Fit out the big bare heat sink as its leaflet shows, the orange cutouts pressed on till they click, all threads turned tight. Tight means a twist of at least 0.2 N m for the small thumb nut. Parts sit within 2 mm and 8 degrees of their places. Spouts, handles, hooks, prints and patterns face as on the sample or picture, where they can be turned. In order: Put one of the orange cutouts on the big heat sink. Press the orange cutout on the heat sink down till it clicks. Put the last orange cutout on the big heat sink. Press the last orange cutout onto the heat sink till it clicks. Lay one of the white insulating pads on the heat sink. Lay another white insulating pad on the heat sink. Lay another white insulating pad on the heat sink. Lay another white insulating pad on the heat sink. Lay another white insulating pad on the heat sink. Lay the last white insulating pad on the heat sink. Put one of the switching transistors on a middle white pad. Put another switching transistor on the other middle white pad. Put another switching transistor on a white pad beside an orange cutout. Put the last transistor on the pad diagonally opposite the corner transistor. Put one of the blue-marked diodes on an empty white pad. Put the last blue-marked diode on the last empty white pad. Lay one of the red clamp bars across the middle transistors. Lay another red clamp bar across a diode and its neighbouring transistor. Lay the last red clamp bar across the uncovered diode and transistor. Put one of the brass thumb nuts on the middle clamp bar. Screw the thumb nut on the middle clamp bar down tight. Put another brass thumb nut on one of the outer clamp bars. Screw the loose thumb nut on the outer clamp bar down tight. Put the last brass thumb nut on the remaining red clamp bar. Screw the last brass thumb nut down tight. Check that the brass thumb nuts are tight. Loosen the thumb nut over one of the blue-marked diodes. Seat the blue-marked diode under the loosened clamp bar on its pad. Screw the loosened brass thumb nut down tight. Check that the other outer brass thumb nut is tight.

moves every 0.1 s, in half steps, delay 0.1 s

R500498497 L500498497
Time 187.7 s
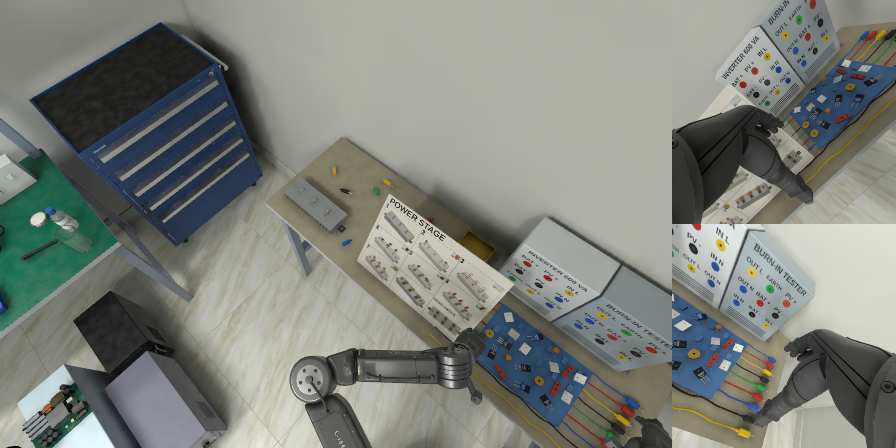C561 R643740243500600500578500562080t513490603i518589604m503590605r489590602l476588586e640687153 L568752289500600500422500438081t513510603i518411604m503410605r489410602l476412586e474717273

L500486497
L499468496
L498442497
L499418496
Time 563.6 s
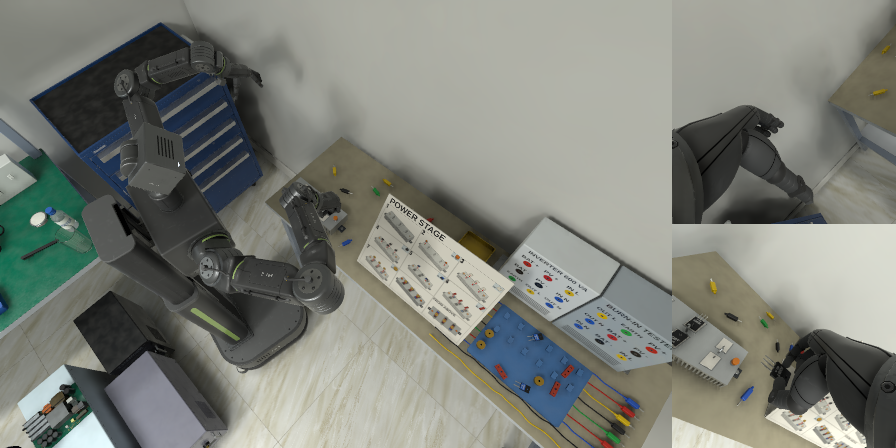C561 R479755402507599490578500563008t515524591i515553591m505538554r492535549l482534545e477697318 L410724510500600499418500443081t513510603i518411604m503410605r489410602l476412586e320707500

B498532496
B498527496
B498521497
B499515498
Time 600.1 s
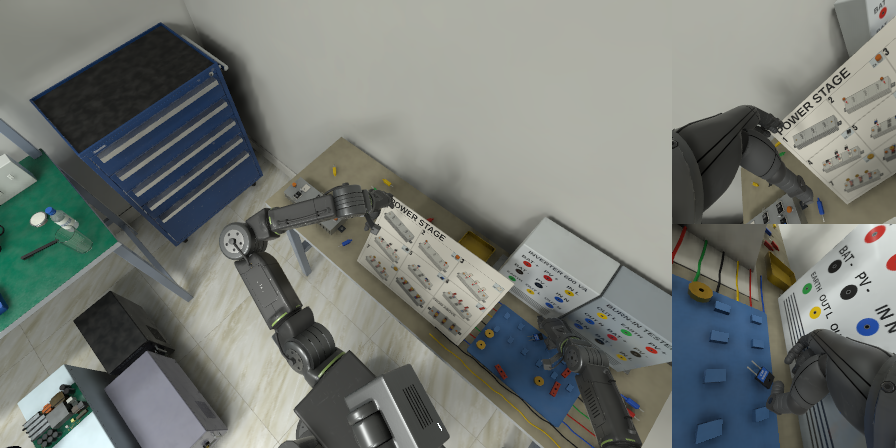C561 R637791308512599501489500599016t514519590i514560592m505537562r492534555l482533550e620720216 L517724377500600500428500430081t513510603i518411604m503410605r489410602l476412586e429706353

R496516498500498500500
R496526498
R496532498
R496532498
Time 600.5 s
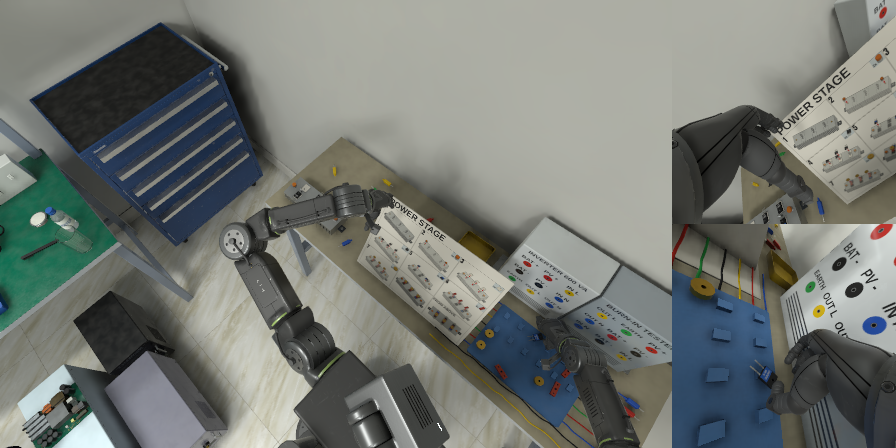C561 R636793308512599501488500599016t514519590i514560592m505537562r492534555l482533550e620722217 L517724377500600499428500430081t513510603i518411604m503410605r489410602l476412586e429706353

R496528498
R498520499
R499514497
R499508497
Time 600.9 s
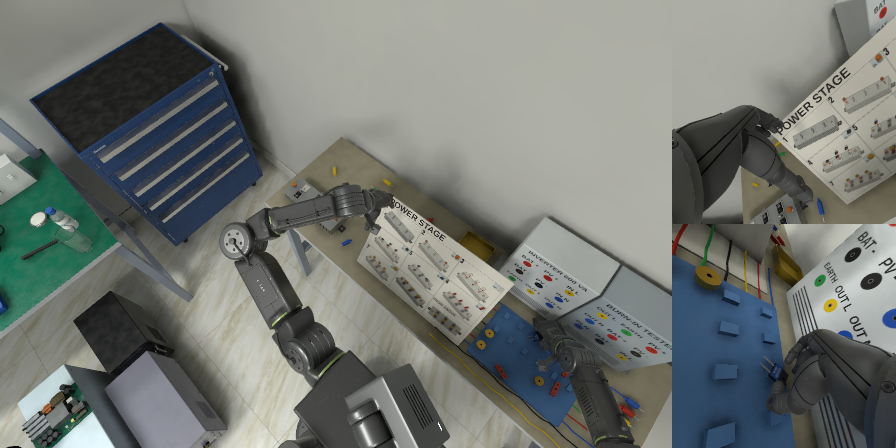C561 R636798308512599501488500599016t514519590i514560592m505537562r492534555l482533550e620724218 L517724377500600499428500430081t513510603i518411604m503410605r489410602l476412586e429706353

hold
hold
Rt500503500i500497500
Rt500505500i500495500
Ri500495500
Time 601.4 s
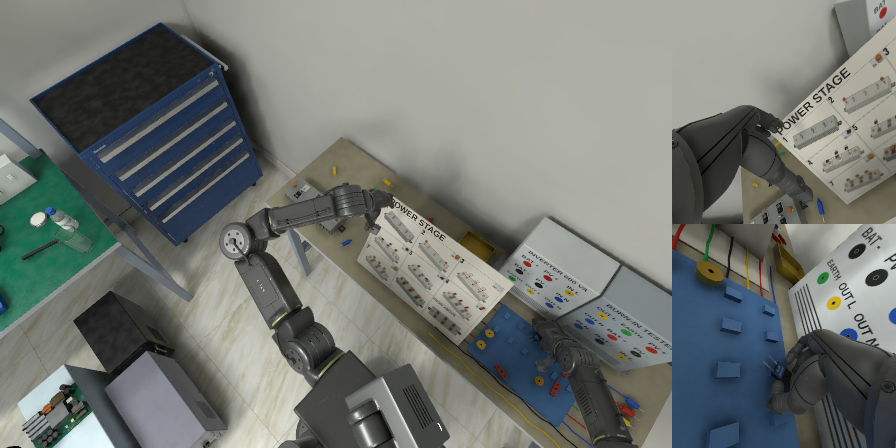C561 R636799308512599501488500599016t515520590i514559592m505537562r492534555l482533550e620725218 L517724377500600499428500430081t513510603i518411604m503410605r489410602l476412586e429706353

Ri501495500
Ri501495500
Rt500499500i500499500
Rt500500499i500498499
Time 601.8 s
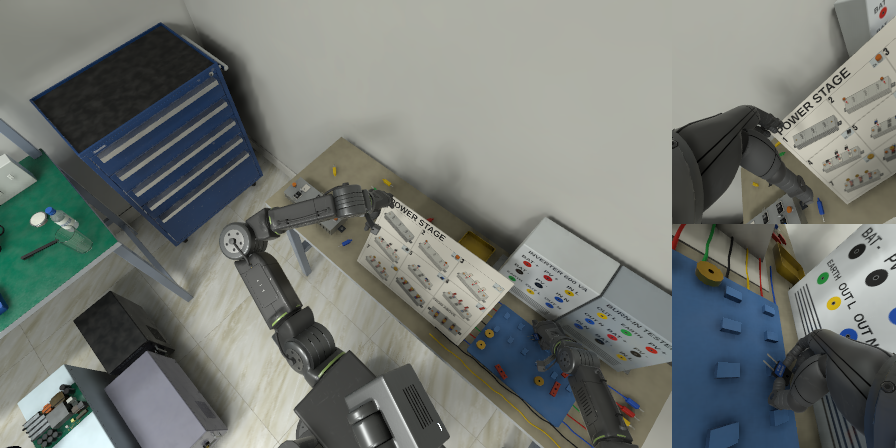C561 R636799308512599501488500599009t514524591i515554592m505537562r492534555l482533550e620725218 L517724377500600499428500430081t513510603i518411604m503410605r489410602l476412586e429706353

Rt500502498i500497498m500500497r500500497l500500498
hold
Rt501504499i501496499l501500498
Rm500500497r500500498l501500498
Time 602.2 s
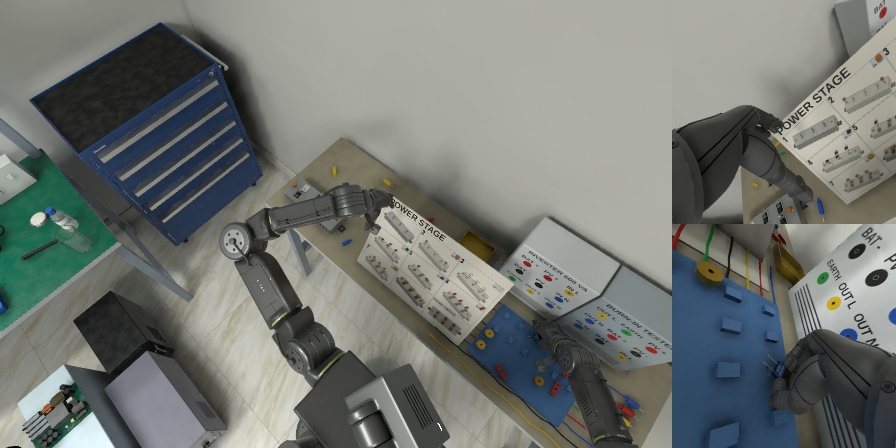C561 R636799308512599501488500599008t514524590i515553591m505537560r492534553l482533549e620725218 L517724377500600499428500430081t513510603i518411604m503410605r489410602l476412586e429706353

Ri501495498r500500498
Rt500504499m500500497r500500498l500500498
Rm500500497r500500498l500500498
R499496497
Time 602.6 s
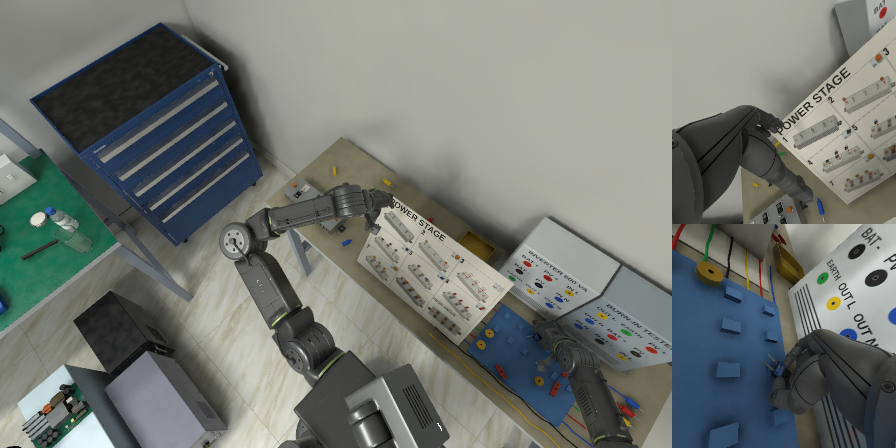C561 R636799308512599501488500599008t515524590i515553592m505537557r492534551l482533546e620725218 L517724377500600499428500430081t513510603i518411604m503410605r489410602l476412586e429706353

hold
R498492499
R498488499r499501499l500501499
R498480499
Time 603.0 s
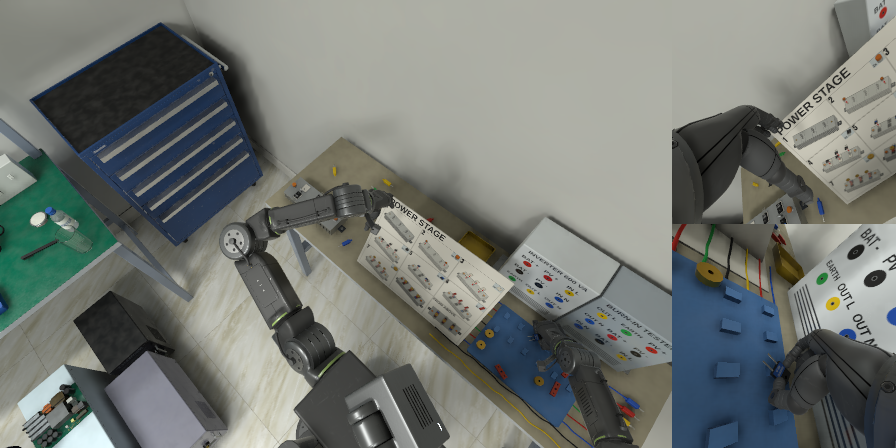C561 R636799308512599501488500599008t515524591i515552592m506537554r492534550l482533545e620725218 L517724377500600499428500430081t513510603i518411604m503410605r489410602l476412586e429706353

R499468497e501480498 Le502500501
R499454497
R497438496
R494426495
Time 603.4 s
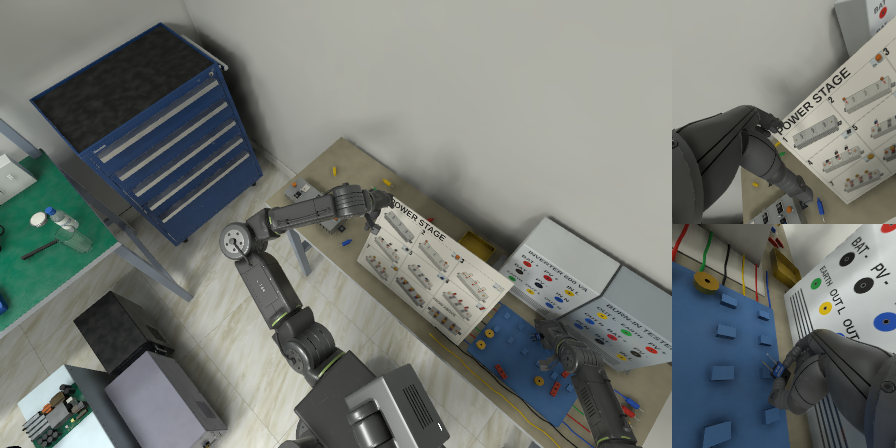C561 R636794308512599501488500599008t515524591i515552592m506537554r491534549l482534544e620722217 L517724377500600499428500430081t513510603i518411604m503410605r489410602l476412586e429707353

R483430483
R470440470
R452456451e495468449
R436468435
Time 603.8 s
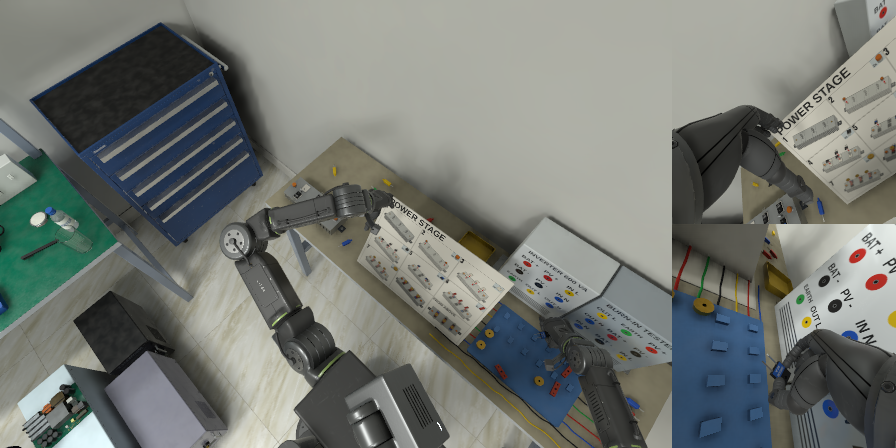C561 R634783306512599502488500599008t515524591i515552592m506537554r491534549l482534544e620717212 L517724377500600499428500430081t513510603i518411604m503410605r489410602l476412586e429707353

R422474422
R414478416
R411478412
R409480411
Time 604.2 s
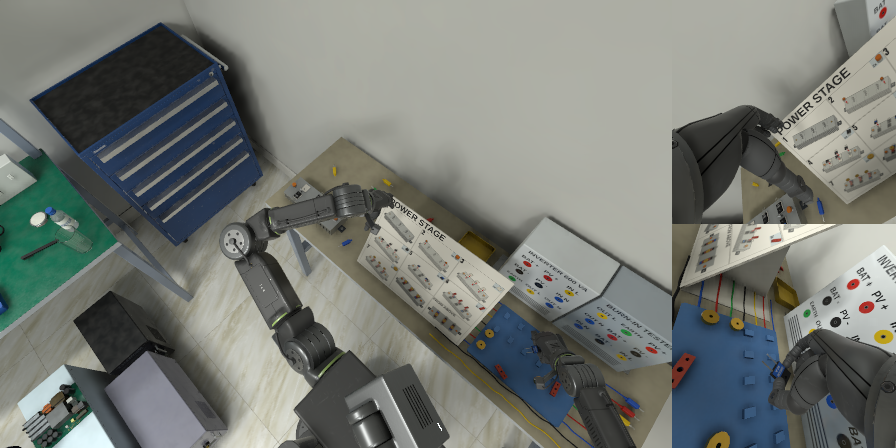C561 R622778294513599502488500599008t515524591i515552591m506537554r491534549l482534544e618713199 L517724377500600499428500430081t513510603i518411604m503410605r489410602l476412586e429707353

R412478415e472510414
R416480419e469512424
R428482431
R444488445
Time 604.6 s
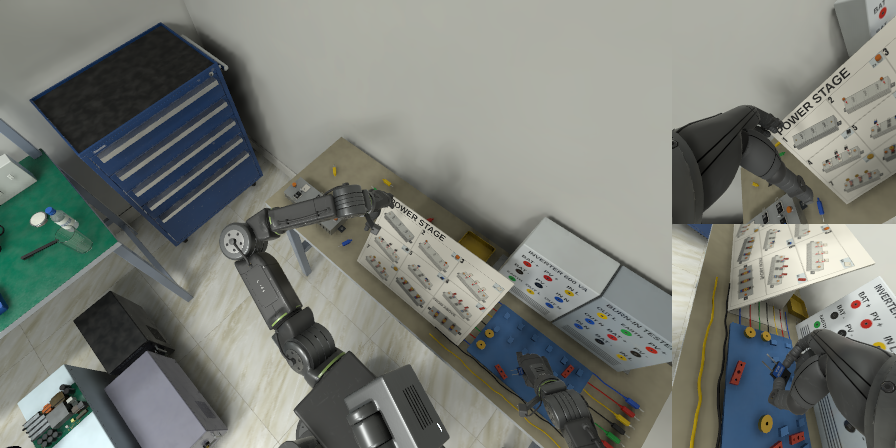C561 R608774280513599502488499599008t515524591i515552591m506537554r491534549l482534544e613715184 L517724377500600499428500430081t513510603i518411604m503410605r489410602l476412586e429707353

R465492466
hold
hold
hold
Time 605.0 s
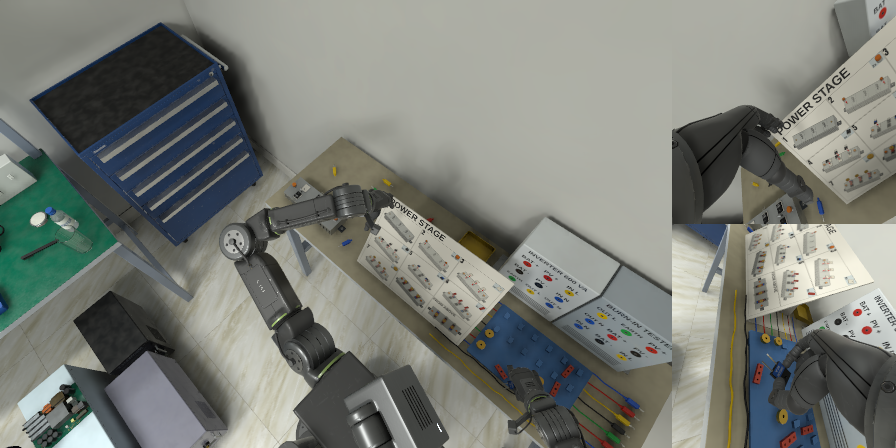C561 R600773273512599502488500599008t515524591i515552591m506537554r491534549l482534544e610717176 L517724377500600499428500430081t513510603i518411604m503410605r489410602l476412586e429706353

hold
hold
B500503500
B500507499
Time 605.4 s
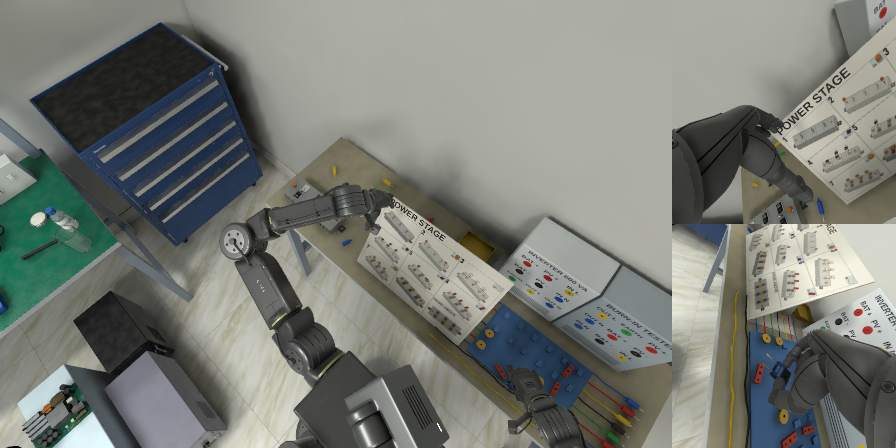C561 R600773273512599501488500599008t515524591i515552591m506537554r491534549l482534544e610717176 L517724377500600499428500430081t513510603i518411604m503410605r489410602l476412586e429706353

B499513498
B499519497
B498526497
B498531496
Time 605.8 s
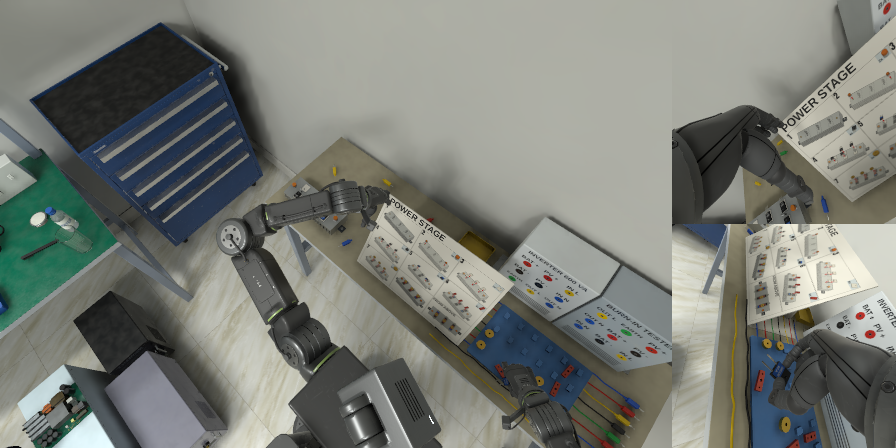C561 R598773275512599502488500599008t515524591i515552591m506537554r491534549l482534544e606717179 L515724380500600500428500431081t513510603i518411604m503410605r489410602l476412586e426706356

B498536495
Ri500496499r500501499 B498540494
B497545494
B497550493
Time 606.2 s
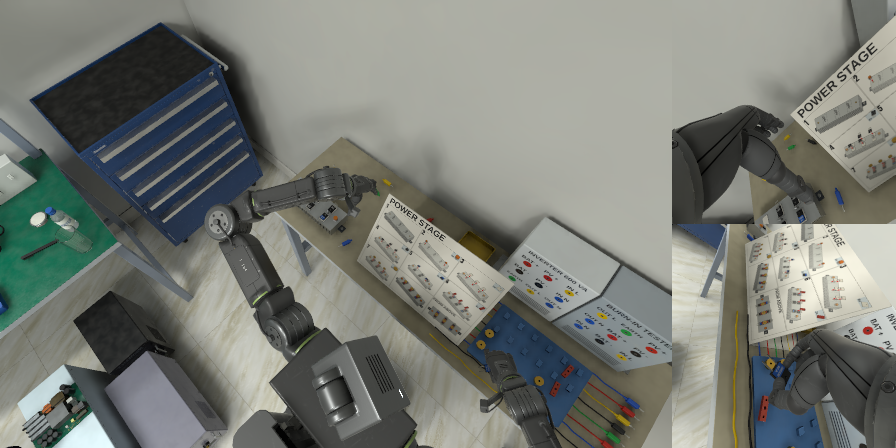C561 R586773285512599501490500599008t515524591i515552592m506537554r491535548l482534544e595717187 L504724391500600500427500432081t513510603i518411604m503410605r489410602l476412586e418706367

B497554492
B497558492
B496562492
B496565491
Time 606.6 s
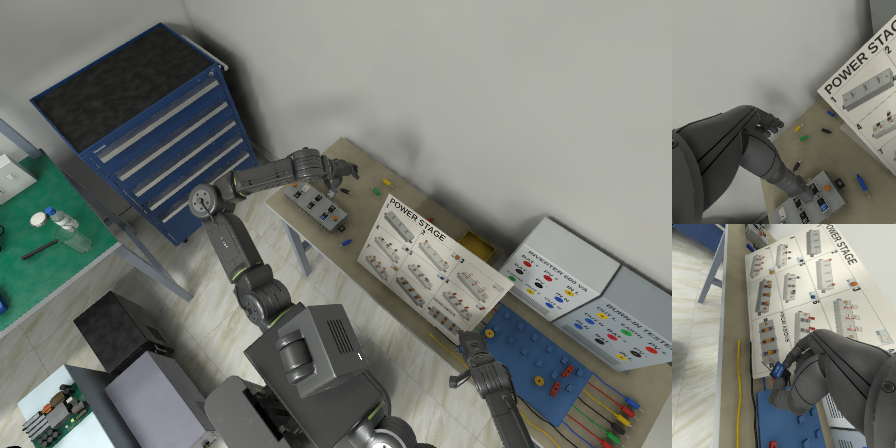C561 R570773298512599501492500600008t515524591i515552592m506537554r491535548l482534544e578717200 L491724406500600500426500433081t513510603i518411604m503410605r489410602l476412586e404706383

B496568490
B497570490
B496573490
B496574490
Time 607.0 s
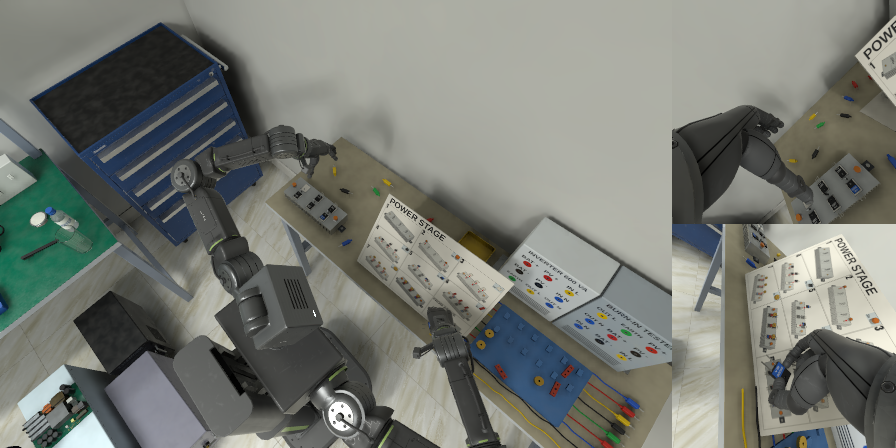C561 R551773315512599501495500600008t515524591i515552592m506537554r491535548l482534544e557717216 L475724425500600500424500435081t513510603i518411604m503410605r489410602l476412586e388706404

B496576489
B496577489
B496577489
B495577490
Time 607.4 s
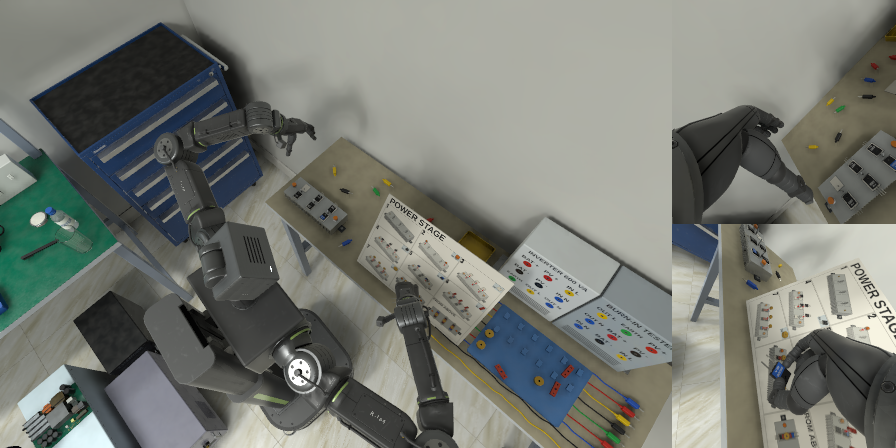C561 R533773332512599500497500600008t515524591i515552592m506537554r491535548l482534544e534717235 L460724444500600500422500437081t513510603i518411604m503410605r489410602l476412586e371706428

B496576490
B496576489
B496574489
B496573490
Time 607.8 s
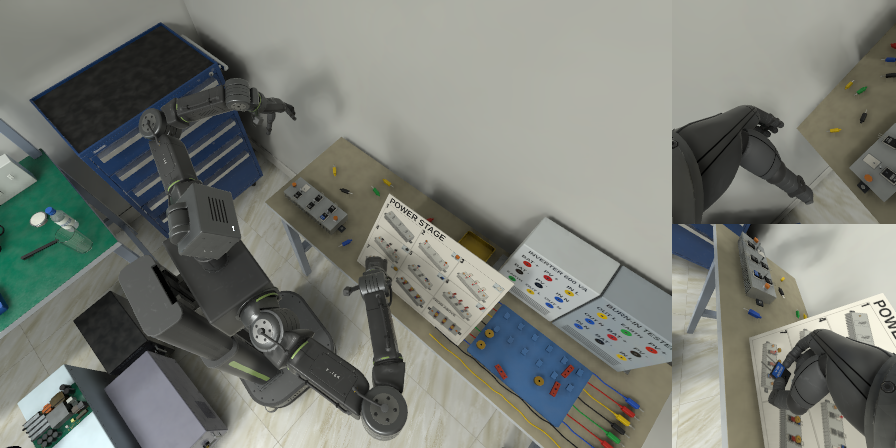C561 R510773355512599500501500600008t515524591i515552592m506537554r491535548l482534544e511717255 L441724469500600500420500440081t513510603i518411604m503410605r489410602l476412586e353706453

B496570491
B496568491
B496565491
B497562491
